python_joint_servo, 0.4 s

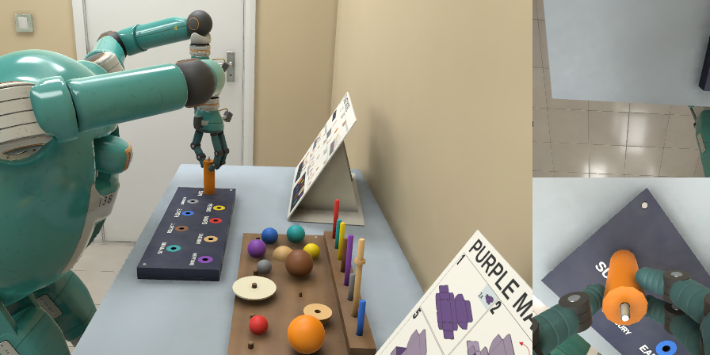R joints 127 -4 -79 66 100 -85 133, 328 258 103, 0 0 -100, 80 -60 0, 20, tips 0 -18 145, 12 18 146, -12 20 146. L joints 133 132 -93 126 -71 104 -67, 283 460 216, 0 0 -100, 0 -100 0, 126, tips 0 75 145, 12 -74 147, -12 -74 147. Torso joints 418. Base. Camera 482 -1042 508, 0 95 -32, 100 1 3
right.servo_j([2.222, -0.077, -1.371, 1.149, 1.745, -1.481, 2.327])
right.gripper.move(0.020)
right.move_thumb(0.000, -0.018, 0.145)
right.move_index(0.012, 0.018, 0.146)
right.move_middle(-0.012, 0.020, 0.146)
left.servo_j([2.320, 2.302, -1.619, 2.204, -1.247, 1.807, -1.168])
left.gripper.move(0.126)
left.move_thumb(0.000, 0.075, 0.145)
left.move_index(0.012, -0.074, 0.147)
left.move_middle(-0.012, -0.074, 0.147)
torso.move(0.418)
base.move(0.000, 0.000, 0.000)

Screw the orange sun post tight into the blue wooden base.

right.servo_j([2.229, -0.079, -1.378, 1.144, 1.754, -1.477, 2.918])
right.gripper.move(0.006)
right.move_thumb(0.000, -0.007, 0.140)
right.move_index(0.012, 0.009, 0.143)
right.move_middle(-0.012, 0.012, 0.144)
left.servo_j([2.321, 2.303, -1.618, 2.204, -1.247, 1.808, -1.168])
